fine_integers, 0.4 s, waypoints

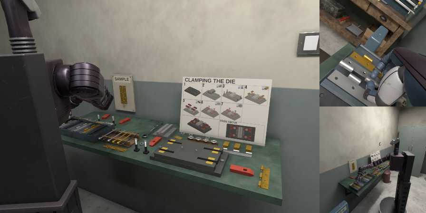R 551 164 62, -12 15 -98, 46 89 8, 0, tips 14 29 91, 16 46 91, 6 37 52, -9 36 47, -18 35 42. Base. Camera -598 -399 469, 96 -1 -29, -2 -100 -5
55101,16381,6151,-6930,-29044,-1719,14,1427,2875,9071,1572,4554,9108,578,3743,5240,-865,3578,4659,-1825,3489,4246,0,0,0

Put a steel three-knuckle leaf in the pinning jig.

55005,16431,5455,-7339,-28594,-1874,46,1425,3289,8929,1688,4001,8756,575,3745,5232,-876,3600,4629,-1789,3489,4247,-2,-13,1
